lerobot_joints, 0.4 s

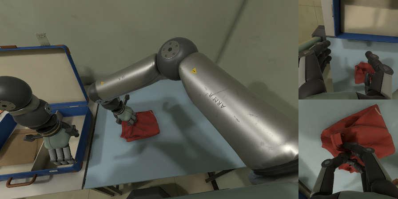R joints 100 -17 -126 76 -69 10 -70, 519 54 821, 16 -24 -96, -33 -93 17, 0, tips 0 0 141, 23 -2 142, 0 16 149, -23 -4 141. L joints 120 60 -124 139 -75 5 -15, 358 276 921, -2 1 -100, 100 0 -2, 91, tips 0 56 145, 23 -53 147, 0 -54 147, -23 -54 147. Torso joints 708. Base. Head -7 49. Camera 132 -6 1432, 65 -8 -75, -12 -99 0
{"right_j1.pos": 100.3, "right_j2.pos": -16.9, "right_j3.pos": -125.7, "right_j4.pos": 75.8, "right_j5.pos": -68.8, "right_j6.pos": 9.9, "right_j7.pos": -69.9, "right_grip.pos": 0, "right_thumb_x.pos": 0.0, "right_thumb_y.pos": 0.4, "right_thumb_z.pos": 140.6, "right_index_x.pos": 23.0, "right_index_y.pos": -2.5, "right_index_z.pos": 142.2, "right_middle_x.pos": 0.0, "right_middle_y.pos": 16.1, "right_middle_z.pos": 148.9, "right_ring_x.pos": -23.0, "right_ring_y.pos": -4.4, "right_ring_z.pos": 141.0, "left_j1.pos": 119.9, "left_j2.pos": 59.6, "left_j3.pos": -123.5, "left_j4.pos": 138.9, "left_j5.pos": -75.0, "left_j6.pos": 5.1, "left_j7.pos": -14.7, "left_grip.pos": 73, "left_thumb_x.pos": 0.0, "left_thumb_y.pos": 55.6, "left_thumb_z.pos": 144.9, "left_index_x.pos": 23.0, "left_index_y.pos": -52.7, "left_index_z.pos": 146.9, "left_middle_x.pos": 0.0, "left_middle_y.pos": -53.5, "left_middle_z.pos": 146.9, "left_ring_x.pos": -23.0, "left_ring_y.pos": -53.8, "left_ring_z.pos": 146.5, "t1.pos": 707.9, "forward.pos": 0.0, "left.pos": 0.0, "turn_left.pos": 0.0, "pan.pos": -6.9, "tilt.pos": 48.7}

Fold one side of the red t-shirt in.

{"right_j1.pos": 97.9, "right_j2.pos": -16.4, "right_j3.pos": -125.2, "right_j4.pos": 70.6, "right_j5.pos": -69.1, "right_j6.pos": 13.3, "right_j7.pos": -84.0, "right_grip.pos": 0, "right_thumb_x.pos": 0.0, "right_thumb_y.pos": 13.5, "right_thumb_z.pos": 132.1, "right_index_x.pos": 23.0, "right_index_y.pos": -3.9, "right_index_z.pos": 140.9, "right_middle_x.pos": 0.0, "right_middle_y.pos": -5.2, "right_middle_z.pos": 140.6, "right_ring_x.pos": -23.0, "right_ring_y.pos": -4.5, "right_ring_z.pos": 141.0, "left_j1.pos": 120.0, "left_j2.pos": 59.7, "left_j3.pos": -123.5, "left_j4.pos": 139.0, "left_j5.pos": -75.1, "left_j6.pos": 5.2, "left_j7.pos": -14.7, "left_grip.pos": 72, "left_thumb_x.pos": 0.0, "left_thumb_y.pos": 55.2, "left_thumb_z.pos": 145.0, "left_index_x.pos": 23.0, "left_index_y.pos": -53.1, "left_index_z.pos": 146.9, "left_middle_x.pos": 0.0, "left_middle_y.pos": -53.9, "left_middle_z.pos": 146.8, "left_ring_x.pos": -23.0, "left_ring_y.pos": -53.7, "left_ring_z.pos": 146.6, "t1.pos": 707.3, "forward.pos": 0.2, "left.pos": -0.2, "turn_left.pos": 0.0, "pan.pos": -6.8, "tilt.pos": 48.7}
